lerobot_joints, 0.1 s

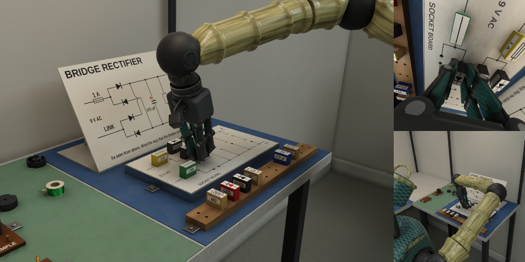R joints 112 9 71 84 108 97 -16, 751 87 40, -2 -33 -94, 100 -7 1, 17. Torso joints 481. Camera 274 791 410, 53 -77 -36, -82 -58 2
{"j1.pos": 112.0, "j2.pos": 8.9, "j3.pos": 71.4, "j4.pos": 84.1, "j5.pos": 108.0, "j6.pos": 96.7, "j7.pos": -16.2, "grip.pos": 15, "t1.pos": 480.8}

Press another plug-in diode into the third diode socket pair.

{"j1.pos": 111.4, "j2.pos": 8.8, "j3.pos": 70.9, "j4.pos": 84.1, "j5.pos": 107.5, "j6.pos": 96.2, "j7.pos": -16.1, "grip.pos": 0, "t1.pos": 480.7}
